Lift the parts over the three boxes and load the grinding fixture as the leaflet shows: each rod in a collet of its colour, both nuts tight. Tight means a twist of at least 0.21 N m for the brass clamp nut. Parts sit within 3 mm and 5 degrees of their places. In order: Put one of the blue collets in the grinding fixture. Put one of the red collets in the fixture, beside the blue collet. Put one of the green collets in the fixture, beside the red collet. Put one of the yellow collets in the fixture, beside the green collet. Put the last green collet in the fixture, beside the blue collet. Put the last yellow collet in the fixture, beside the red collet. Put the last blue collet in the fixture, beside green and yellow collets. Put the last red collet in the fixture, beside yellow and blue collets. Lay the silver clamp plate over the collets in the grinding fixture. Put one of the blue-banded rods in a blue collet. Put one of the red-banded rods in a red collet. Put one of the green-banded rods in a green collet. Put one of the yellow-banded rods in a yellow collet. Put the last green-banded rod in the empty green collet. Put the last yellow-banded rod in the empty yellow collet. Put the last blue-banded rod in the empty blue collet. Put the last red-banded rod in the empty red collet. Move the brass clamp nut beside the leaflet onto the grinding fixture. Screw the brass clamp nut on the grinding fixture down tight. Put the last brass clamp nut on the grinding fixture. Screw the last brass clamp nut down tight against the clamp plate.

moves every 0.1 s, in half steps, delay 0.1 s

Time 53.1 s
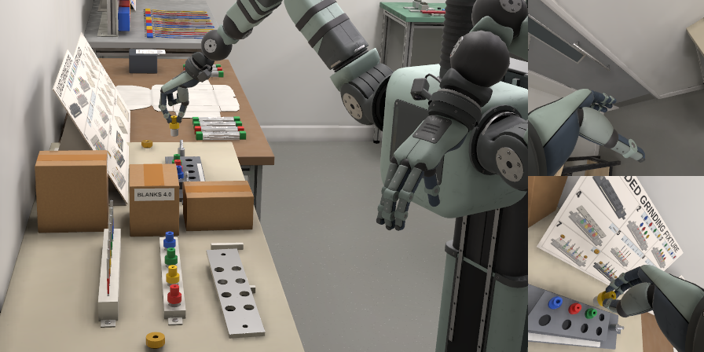C519 R448638753500600500403500526007t512529605i521549605m505549605r491536548e509549707 L543594505500600501572500569081t513510603i518411604m503411605r489410602e624558534

R497558576500512500500
R499556561501508502500
R502550535
R501540512501502502500
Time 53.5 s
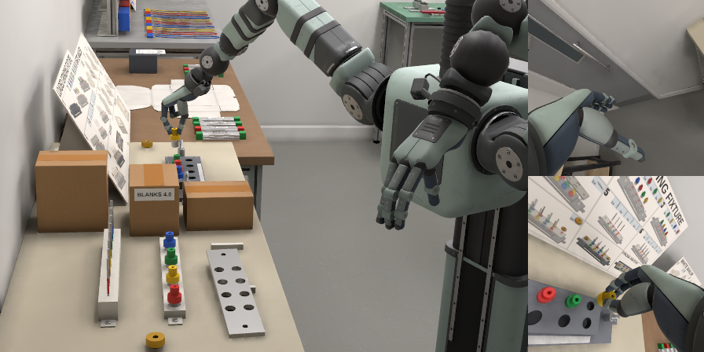C519 R447650769500600499406500534007t512529605i521549605m505549605r491536548e505561720 L543594506500600501572500569081t513510603i518411604m503411605r489410602e624558534

R502520501
R504504499
hold
hold
